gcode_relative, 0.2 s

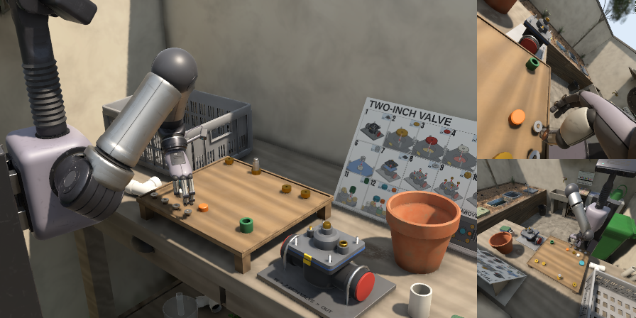R 329 -28 109, -1 -3 -100, -30 -95 3, 30, tips 13 18 104, 20 61 105, 5 61 105, -8 34 55. Base. Camera -179 -1133 768, 47 78 -42, 85 -53 -4

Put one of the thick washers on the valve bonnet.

G91 G1 X0.7 Y0.6 Z-10.9 A0.0 B0.0 C0.0 S29.9
